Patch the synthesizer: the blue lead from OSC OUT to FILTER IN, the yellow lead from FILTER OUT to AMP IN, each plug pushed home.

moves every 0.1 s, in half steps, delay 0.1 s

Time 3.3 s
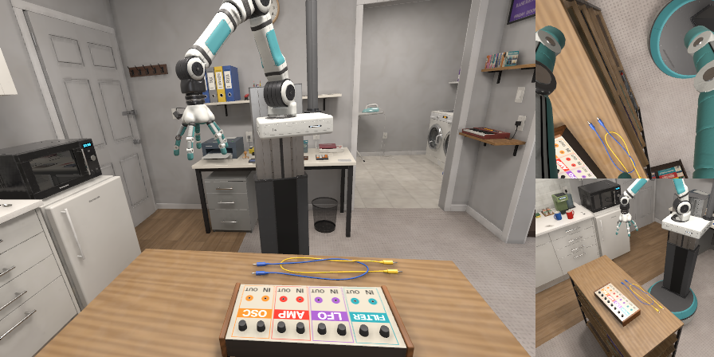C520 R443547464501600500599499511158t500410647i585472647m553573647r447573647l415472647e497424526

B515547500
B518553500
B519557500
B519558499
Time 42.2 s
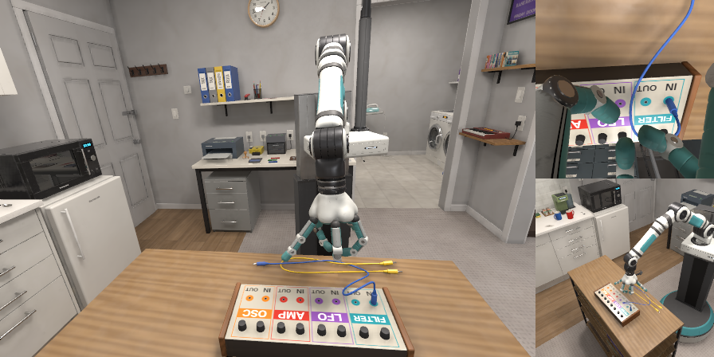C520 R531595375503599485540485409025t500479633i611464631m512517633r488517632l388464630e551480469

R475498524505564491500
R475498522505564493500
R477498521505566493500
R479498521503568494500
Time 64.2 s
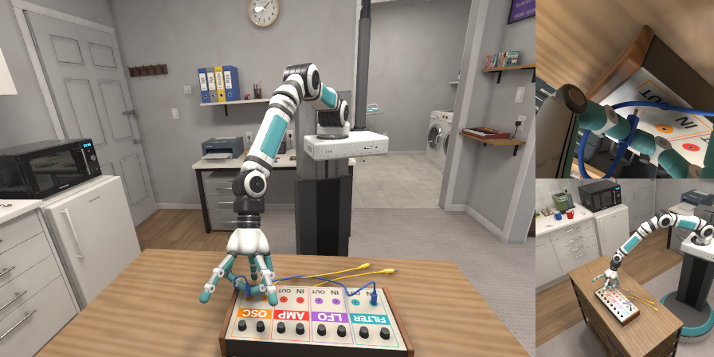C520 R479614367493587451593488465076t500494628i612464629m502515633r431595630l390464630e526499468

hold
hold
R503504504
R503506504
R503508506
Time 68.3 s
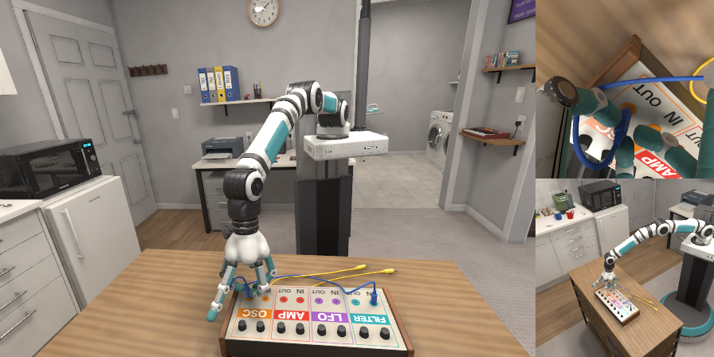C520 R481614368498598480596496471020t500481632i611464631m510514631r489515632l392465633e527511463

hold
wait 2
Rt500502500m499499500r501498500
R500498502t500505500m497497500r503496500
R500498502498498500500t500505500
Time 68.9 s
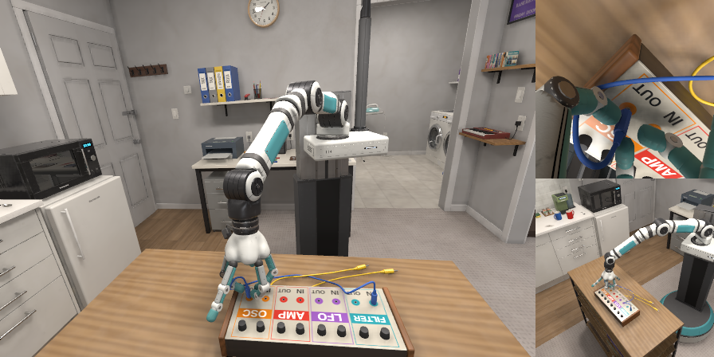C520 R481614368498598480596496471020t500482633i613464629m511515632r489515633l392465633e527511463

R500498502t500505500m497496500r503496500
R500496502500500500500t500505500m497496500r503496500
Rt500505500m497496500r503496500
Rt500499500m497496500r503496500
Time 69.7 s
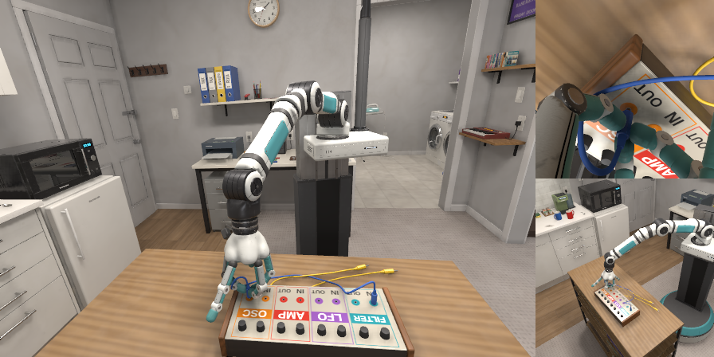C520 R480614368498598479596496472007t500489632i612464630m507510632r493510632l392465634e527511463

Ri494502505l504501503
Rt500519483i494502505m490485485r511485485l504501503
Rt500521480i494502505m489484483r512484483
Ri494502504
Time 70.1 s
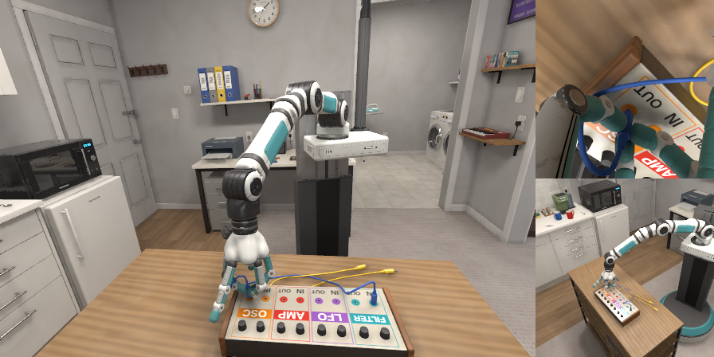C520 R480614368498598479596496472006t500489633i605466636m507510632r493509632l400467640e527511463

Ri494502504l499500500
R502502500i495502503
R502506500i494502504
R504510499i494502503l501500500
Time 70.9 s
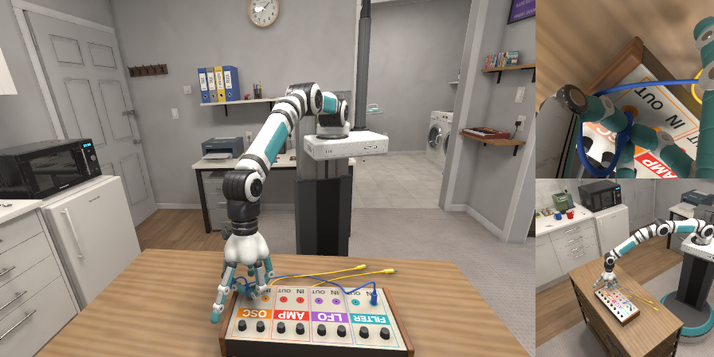C520 R480615368497598479596497472007t500489632i592470644m507510632r493509631l404469642e527513463

R504524501
R504522499l503501501
hold
hold
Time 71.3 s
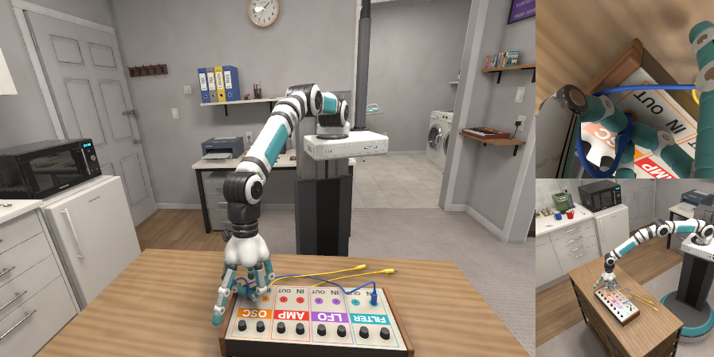C520 R480616368497598479596497472007t500489632i589471645m507510632r493509631l407470643e527514463

R504510499r511484485l504501502
R504504499
R504498499
R504494499
R504492499
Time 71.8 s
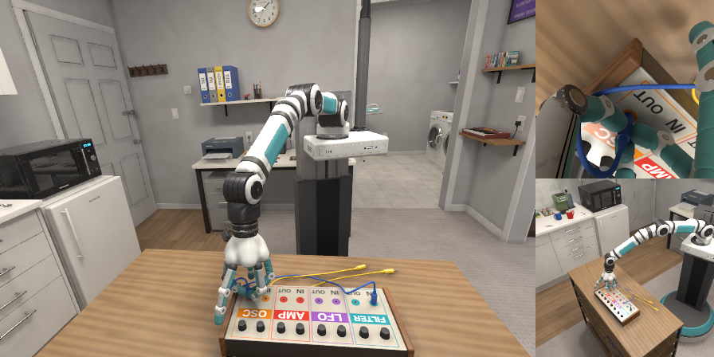C520 R480616368497598480596497472007t500489632i589471645m507510632r493509631l411471645e527513463

hold
hold
hold
hold
hold
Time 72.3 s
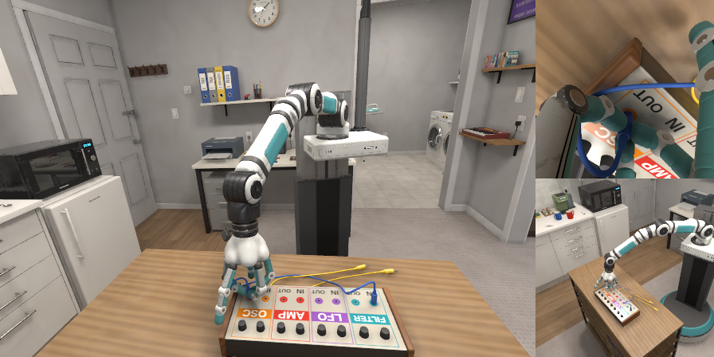C520 R480615368498598480596496472006t500489633i589471645m507510632r493509632l411471645e527512463

hold
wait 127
Rr511484483
Rt500515485i505498497m491488487r508488488l494498497
Rt500503494i513496492m498498495r501498495l487496492
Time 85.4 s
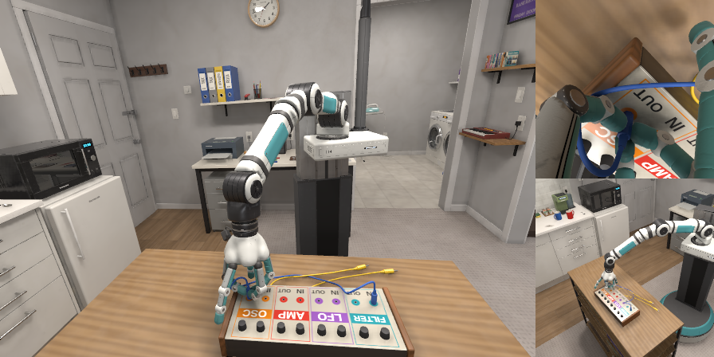C520 R480615368498598480596496472006t500489633i589471645m508510632r494509632l411471645e527512463

Rt500492499i518494489m503506500r496506500l482494489
Rt500490500i516495489m505507501r494508501l487496491
Rt500490502i512496491m505508502r494508502l488496490
R501498504t500493501m503504501r497504501l495498495
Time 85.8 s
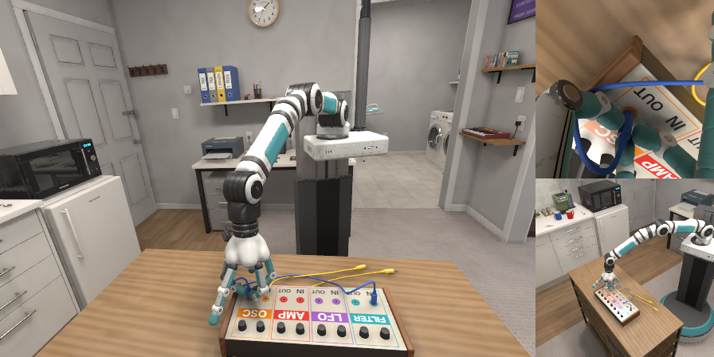C520 R481615367498598479596496472016t500483631i607465635m510513631r491513631l394465635e527512463

Rt500496501m501501500l496499497
R501496504i504499496r500499500
R500480502t500500501l496499497
R500460502l496499496
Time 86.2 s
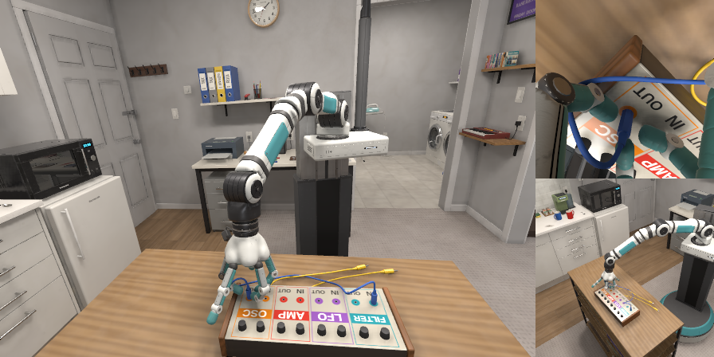C520 R481614368498598479596496472027t500477633i611464631m512517632r488517632l391465633e527511463

R504440503t500501500i503499497l497499497
R511430507t500501500l497499497
R536430511502510498500t500502500
R565440519503522494500l496499496
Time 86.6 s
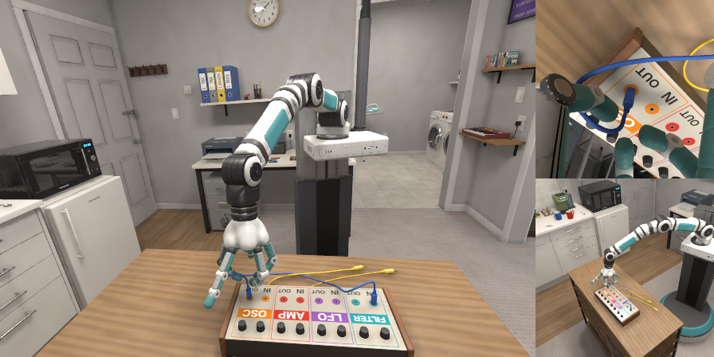C520 R481604368498598479596496472026t500477633i611464631m512517632r488516632l390464632e528504465

R591462528505532491500
R604486534507540489500l497499497
R609498534507546489500
R609498534507550489500
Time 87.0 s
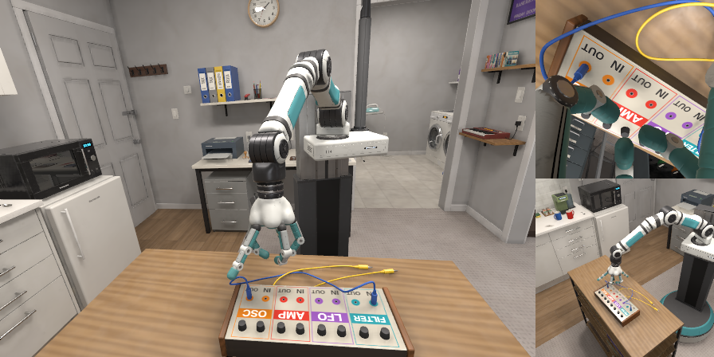C520 R502595375499599483584491446025t500479633i611464631m512517632r488516632l389464631e540485469

R609498534509554489500
R610498536511556490500
R609498534511556490500
R609498534509556493500
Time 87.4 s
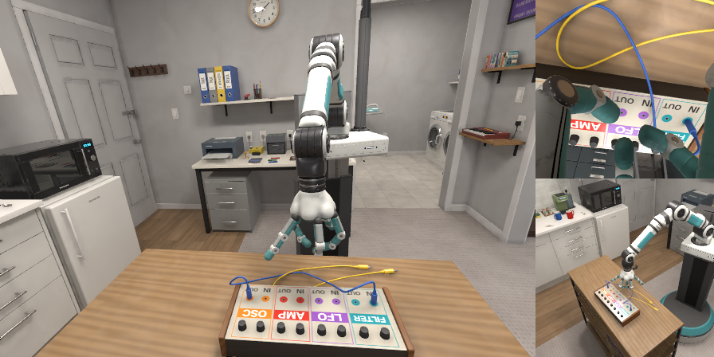C520 R524596381500599489558491419025t500479633i611464631m512517632r488516632l389464631e548478471

R608498534509556495500
R608498534510554497500
R608498534508550497500
R608502534506544499500
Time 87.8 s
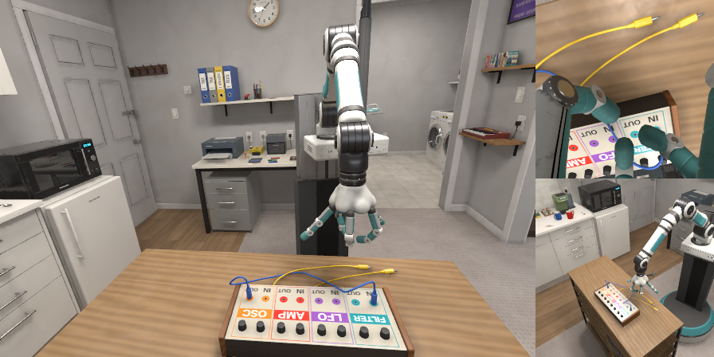C520 R548596389500600495519495402025t500479633i611464631m512517632r488516632l389464631e559472473

R597520531506536499500
R584544527504526499500
R553566517502514500500
R523580509
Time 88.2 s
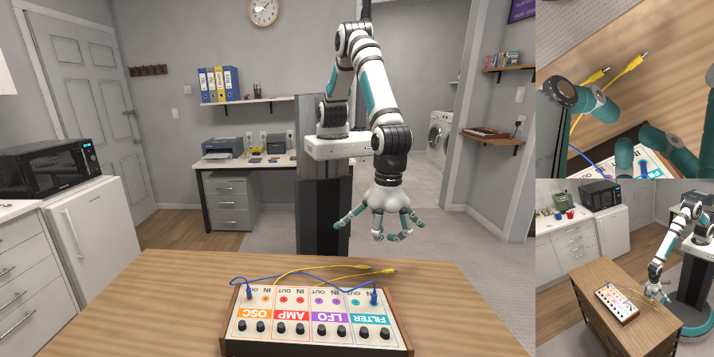C520 R572603396499600499490499401025t500479633i611464631m512517632r488516632l389464631e570473472

R504578503500502498500
R500568502
R500556502
R503546504
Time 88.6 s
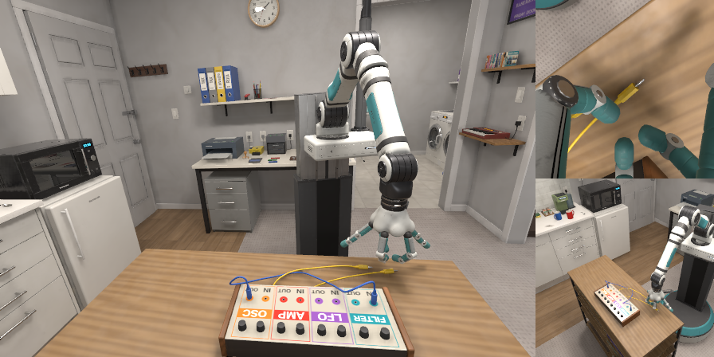C520 R573618397500600500488500401025t500479633i611464631m512517632r488516632l389464631e571480466

R500526502
hold
R498498502
hold
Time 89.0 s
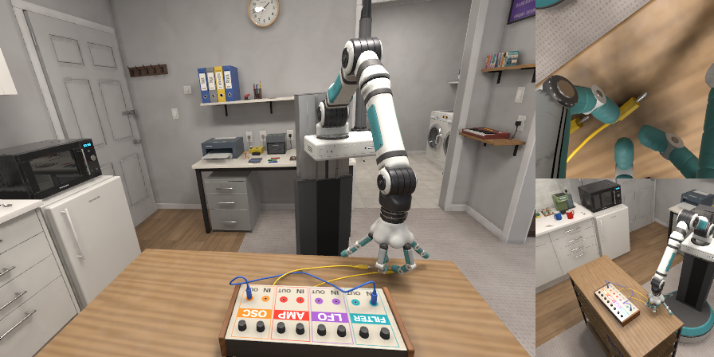C520 R574624397500600500489500401025t500479633i611464631m512517632r488516632l389464631e571484464

hold
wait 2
R496498501
hold
hold
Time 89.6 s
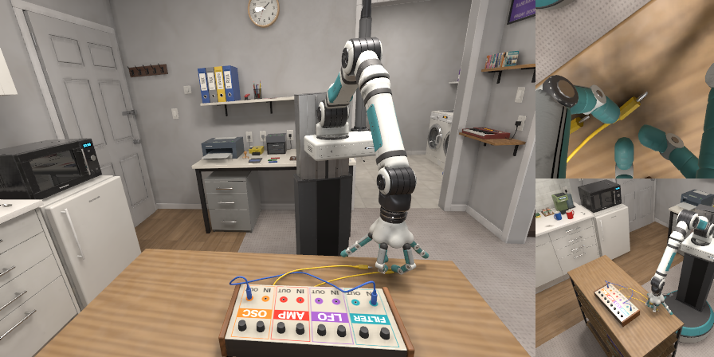C520 R574624397500600500489500401025t500479633i611464631m512517632r488516632l389464631e571484464

hold
R498514502500498500500
R496526503
R496528503
R498520502
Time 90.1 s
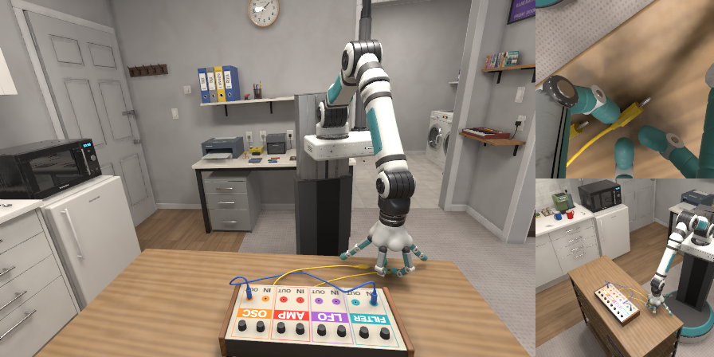C520 R573628397500600500489500401025t500479633i611464631m512517632r488516632l389464631e571486462

R498510502
hold
Rt500501499
hold
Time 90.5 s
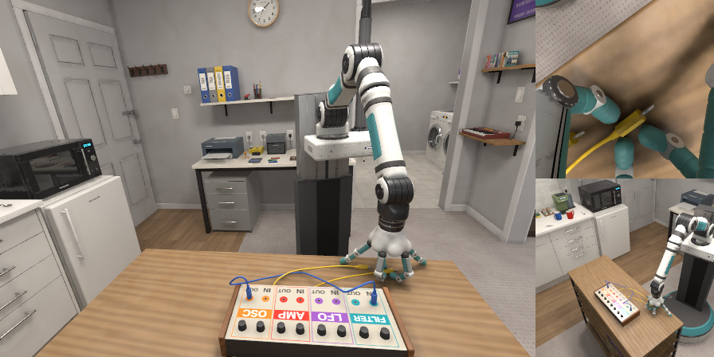C520 R573631397500600500489500401025t500480632i611464631m512517632r488516632l389464631e571488461

Rt500502499i501499499m499499500r501499500l499499498
Rt500505500m497496500r503496500
hold
Rt500504500i501500499m497496500r503496500
Rt500505500m497496500r503496500
Rt500505500m497496500r503496500l496499496
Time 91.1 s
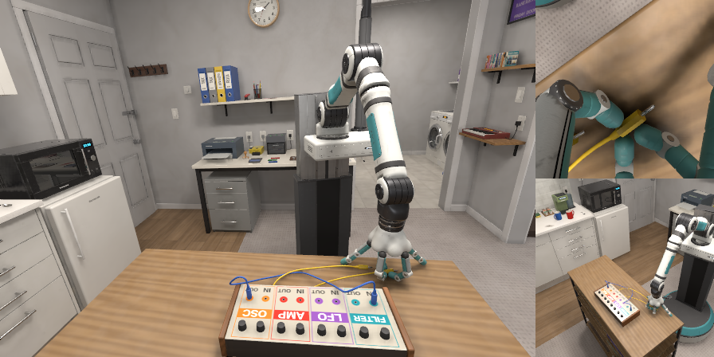C520 R573631397500600500489500401015t500485632i612463630m510513633r490513633l391464633e571488461

Rt500505500m497496500r503496500
Rt500502498m498498498r502498498
Rt500508493i499500500m495494493r505493493l498500499
Rt500513488i496501503m492490489r508489489l501501501
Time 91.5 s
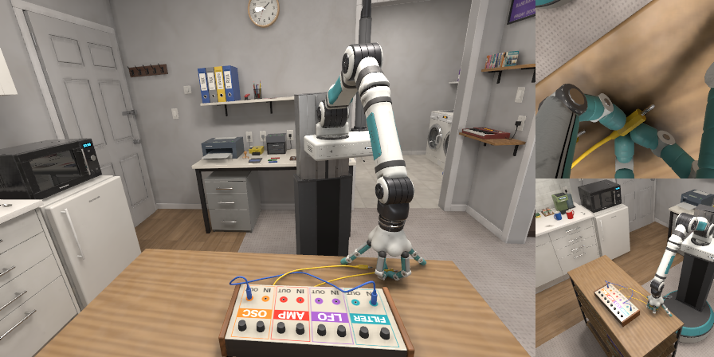C520 R573630397500600500489500401010t500488633i611464631m508511634r492511634l391465633e571488461

Rt500514487i494502505m492489489r509488488l504501504
Rt500514489i495502504m492489490l506502505
Ri495502504l506502505
R498500502500498500500i495502504l506502504
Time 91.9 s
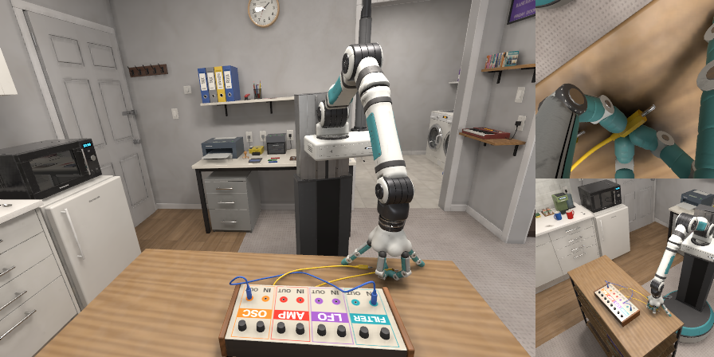C520 R573630397500600500489500401007t500489631i605466636m507510632r493510632l394466635e571488461

Rm492488490l505502504
R498498500500500500500
R498494500l506502504
R498484502
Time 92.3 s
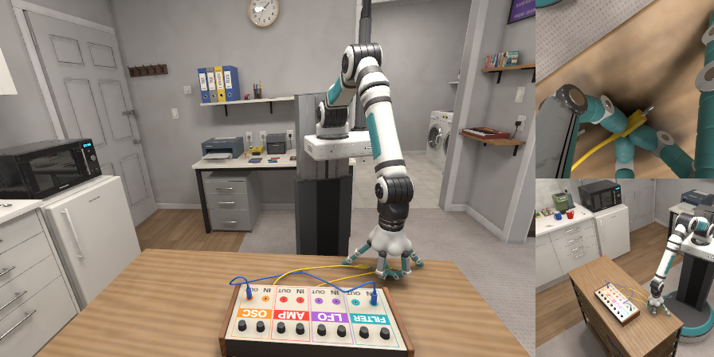C520 R573630397501600500490500401007t500489632i603467638m507510632r493510632l396466637e571488461

R499474504
R498464502i499500500l504501502
R498456500l505501503
R498456500
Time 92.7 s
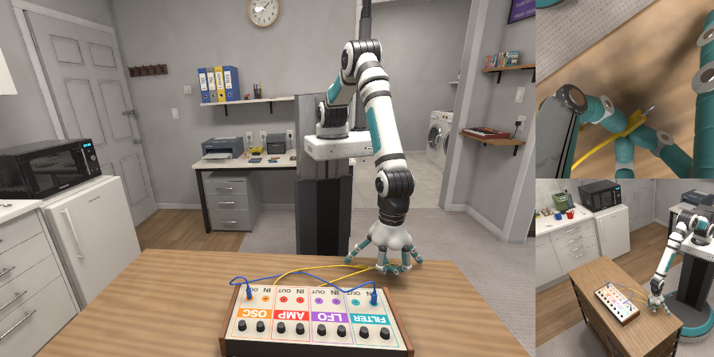C520 R573625397500600500490500401007t500489632i599468641m507510632r493510632l402468641e571485463

R498464502m493488489l504502502
R498478502
hold
Rl503501501
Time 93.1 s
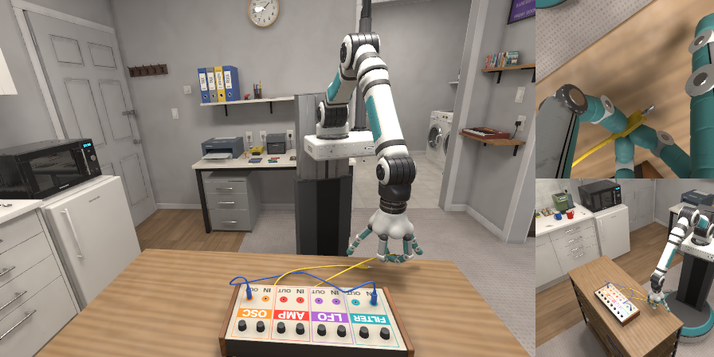C520 R573618397500600500490500401007t500489632i595469643m507510632r493510632l407470644e571480467

hold
Ri505498496r498503502l492497494
Rr497505500l489496493
Rr496505499l487496492
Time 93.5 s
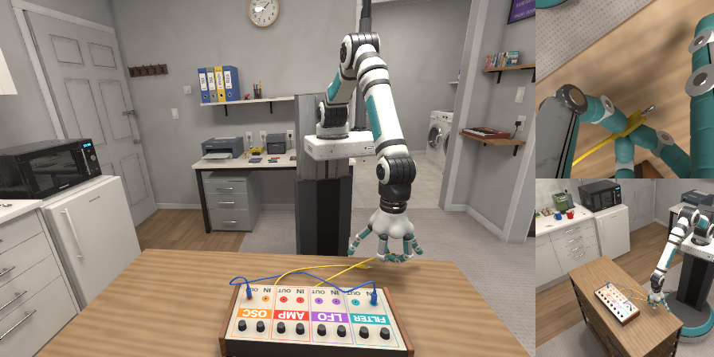C520 R573618397500600500490500401007t500490632i595469643m507510632r493510632l409471644e571480467

Rr493510506l487496491
Rr493509506l489496492
Rt500511490r493510506l492497493
Rm495485489r492510505
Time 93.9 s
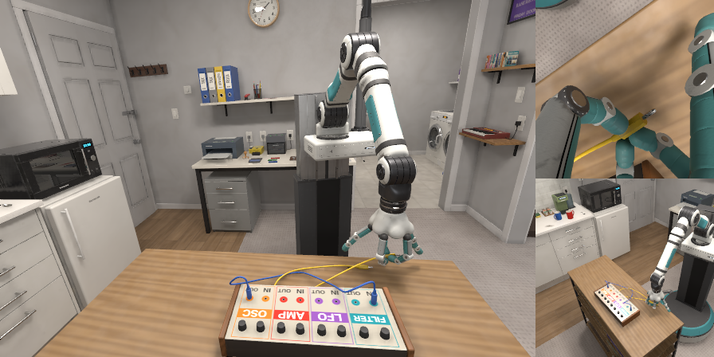C520 R573618397500600500490500401015t500491631i595469643m505512632r486520637l392465633e571480467

Rr492510505
Rr492511504
Rr492511503
Rr492511503
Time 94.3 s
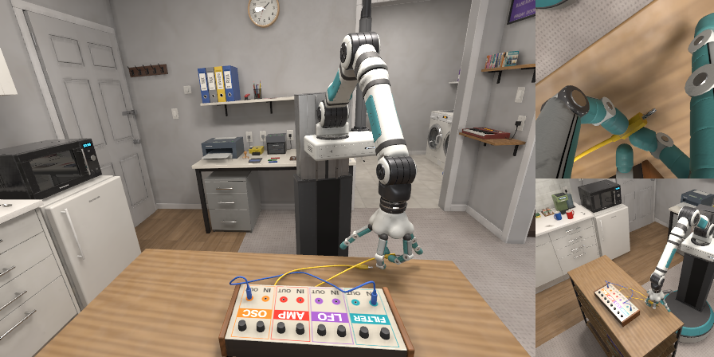C520 R573618397500600500490500401024t500491631i595469643m506512632r477532643l388464629e571480467

Rr492512502
hold
hold
Rr494508501
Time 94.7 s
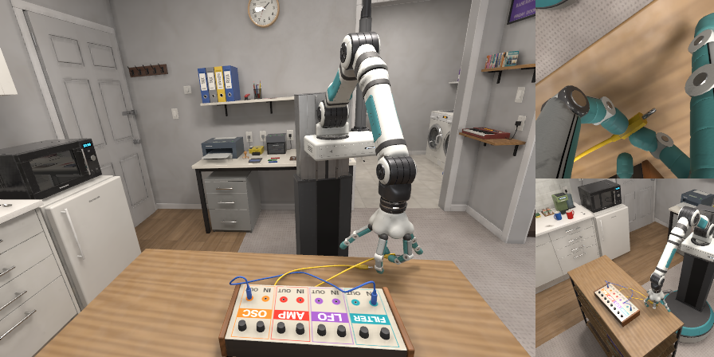C520 R573618397500600500490500401035t500491631i595469643m506512632r468545645l388464629e571480467

hold
Rr491512499
Rr491512498
Rr491512498
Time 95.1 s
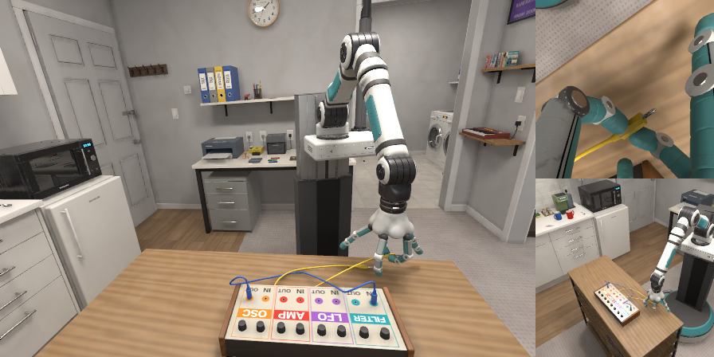C520 R573618397500600500490500401042t500491631i595469643m506512632r462553646l388464629e571480467

Rr491512497
Rr491512496
Rr491512495
Rr491512495
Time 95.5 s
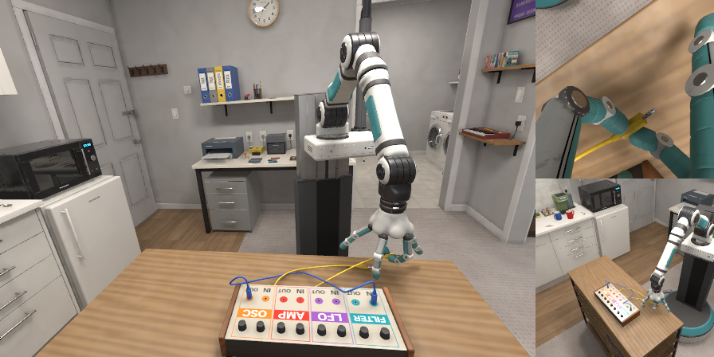C520 R573618397500600500490500401056t500491631i595469643m506512632r449570642l388464629e571480467

Rr493509496
hold
hold
R492472499r496505497
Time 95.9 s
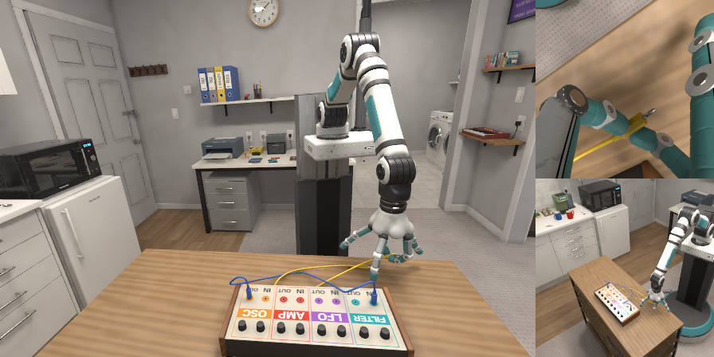C520 R573618397500600500490500401064t500492631i595469643m506512633r441580638l388464629e571480467

R485444496
R477426493500498500500r497505498
R466420490498492500500r498504498
R447428479494470501500r498504498
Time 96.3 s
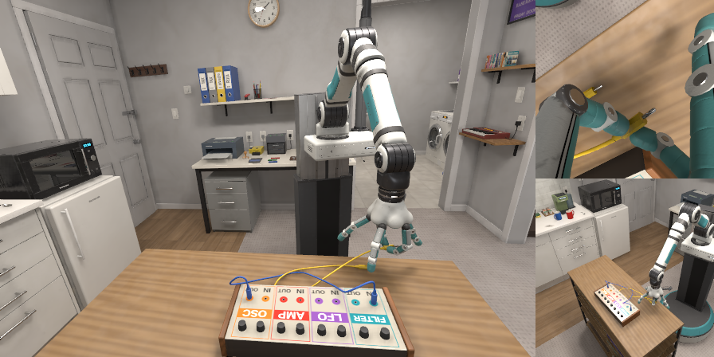C520 R570608396500600500491500400068t500492630i595469643m506512633r438585636l388464629e569475470

R428446471492450501500r497504498
R419470469490440501500
R421490470488438504500
R426498472487436506500
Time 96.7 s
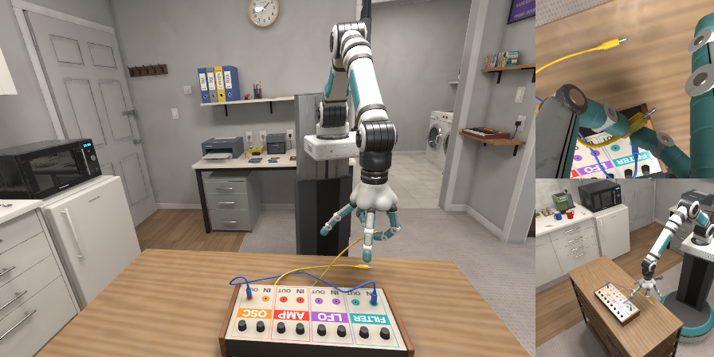C520 R556596389501600494523494403072t500492630i595469643m506512633r435590633l388464629e563471474

R428498473487438508500
R426500474487438512500
R428508473488438514500
R434524475490442513500
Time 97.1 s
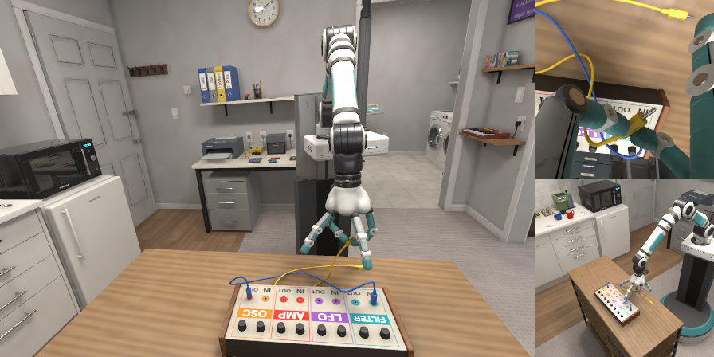C520 R540596382500599485566489426072t500493630i595469643m506512633r434590633l388464629e555474473

R445542479490448515500
R462552487492456513500
R477554493493466511500
R486548498497482506500
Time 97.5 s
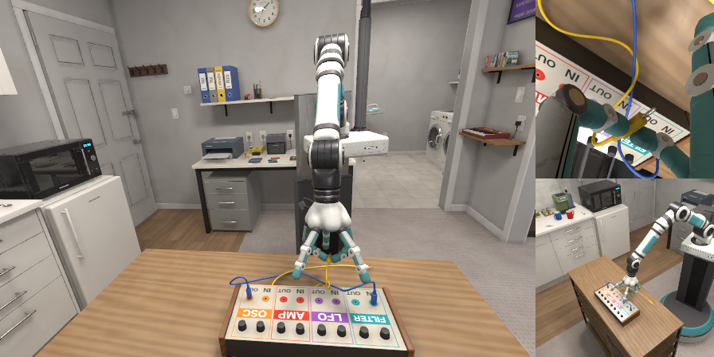C520 R528604377498598478591493459072t500493630i595469643m506512633r434590633l388464629e550480469

R492538499498494502500
R496520501
R500504502
hold
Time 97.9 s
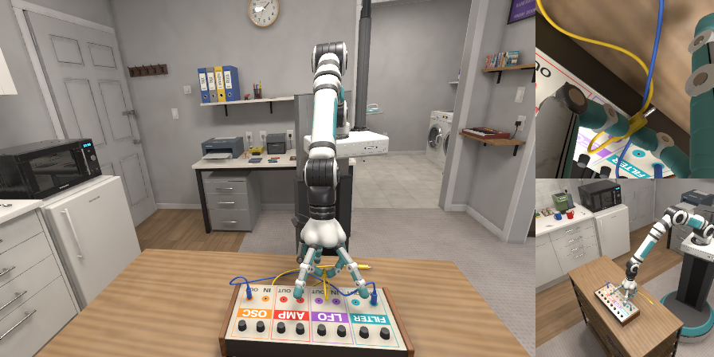C520 R525613376497597476594494467072t500493630i595469643m506512633r434590633l388464629e548485466

hold
hold
hold
R500508500500500498500r497504496
R500518500501502496500
